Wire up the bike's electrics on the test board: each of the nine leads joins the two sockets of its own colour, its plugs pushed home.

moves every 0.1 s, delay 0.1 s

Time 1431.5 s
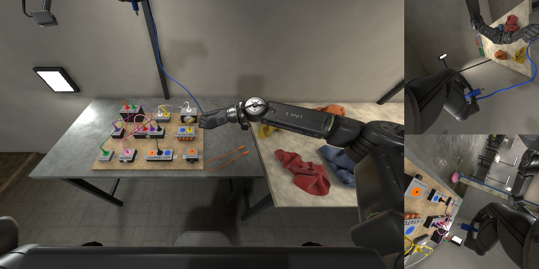C551 R500595348437542566428501431001t513529590i516547591m505538552r491535547l482535543e602564292 L462513354533540586406509532001t514471590i515452592m505462552r492464546l482465542e386532276 E500550

R514497504498505503500 L483560524498503501500
R527501508497508504500 L495564522498503501500
R539508512497510505500 L503566520
R550516516496512506500 L509566519499503501500
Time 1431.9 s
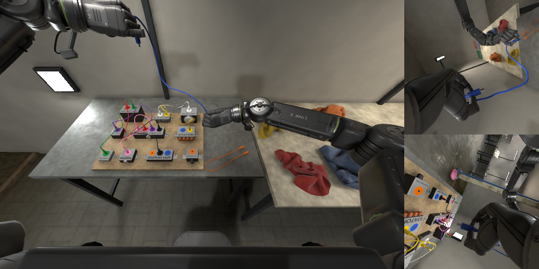C551 R507596351441542569423497436001t513529590i516547591m505538552r491535547l482535543e606565288 L458534362536542584407509535001t514471590i515452592m505462552r492464546l482465542e384542277 E500550

R556522518496513507500 L512567518499503501500
R553525518496513507500 L513567518499503501500
R546527515497512507500 L514568517499502501500e510524516
R532526510498509505500 L514567517499502501500
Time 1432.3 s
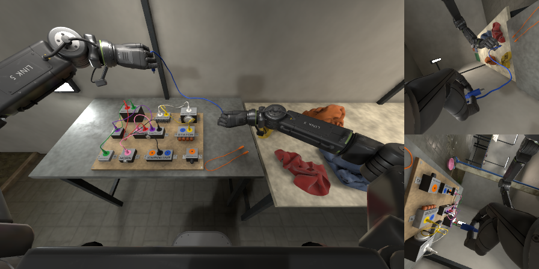C551 R524603357448541575416487448001t513529590i516547591m505538552r491535547l482535543e611573280 L462556369538543582408508538001t514471590i515452592m505462552r492464546l482465542e386551281 E500550

R520523506499507504500 L514567516499502501500
R509515502 L515567515498503501500t502491496i502509495m500500501
L515568514t502492496
L515568514499503501500t502493497i502508496
